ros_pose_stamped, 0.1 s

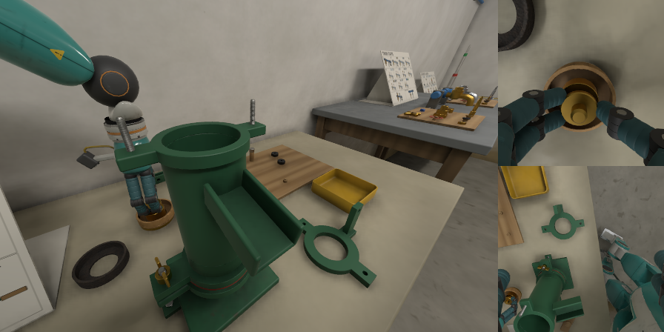R 362 -197 385, 0 1 -100, -88 -48 -1, 126, tips 0 -75 146, 12 74 147, -12 74 147. L 497 210 48, -2 0 -100, 93 36 -2, 26, tips 0 21 145, 12 -21 146, -12 -21 146. Base. Head 0 30. Camera 199 0 309, 87 0 -50, 0 -100 0
right_pose: {position: {x: 0.3618, y: -0.1971, z: 0.3855}, orientation: {x: -0.859, y: 0.512, z: 0.000, w: 0.004}}
right_gripper: {position: 0.1261}
right_thumb: {thumb_x: 0.0000, thumb_y: -0.0752, thumb_z: 0.1455}
right_index: {index_x: 0.0115, index_y: 0.0739, index_z: 0.1468}
right_middle: {middle_x: -0.0115, middle_y: 0.0739, middle_z: 0.1466}
left_pose: {position: {x: 0.4965, y: 0.2099, z: 0.0484}, orientation: {x: -0.564, y: -0.826, z: 0.007, w: 0.007}}
left_gripper: {position: 0.0255}
left_thumb: {thumb_x: 0.0000, thumb_y: 0.0214, thumb_z: 0.1455}
left_index: {index_x: 0.0115, index_y: -0.0210, index_z: 0.1462}
left_middle: {middle_x: -0.0115, middle_y: -0.0214, middle_z: 0.1460}
base: {forward: 0.0000, left: 0.0000, turn_left: 0.000}
head: {pan: -0.002, tilt: 0.525}

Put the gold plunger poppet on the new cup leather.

right_pose: {position: {x: 0.3616, y: -0.1973, z: 0.3854}, orientation: {x: -0.859, y: 0.512, z: 0.000, w: 0.004}}
right_thumb: {thumb_x: 0.0000, thumb_y: -0.0743, thumb_z: 0.1459}
right_index: {index_x: 0.0115, index_y: 0.0735, index_z: 0.1467}
right_middle: {middle_x: -0.0115, middle_y: 0.0742, middle_z: 0.1465}
left_pose: {position: {x: 0.4965, y: 0.2099, z: 0.0434}, orientation: {x: -0.564, y: -0.826, z: 0.007, w: 0.007}}
left_gripper: {position: 0.0104}
left_thumb: {thumb_x: 0.0000, thumb_y: 0.0098, thumb_z: 0.1418}
left_index: {index_x: 0.0115, index_y: -0.0107, index_z: 0.1433}
left_middle: {middle_x: -0.0115, middle_y: -0.0122, middle_z: 0.1433}
base: {forward: 0.0001, left: -0.0001, turn_left: 0.000}
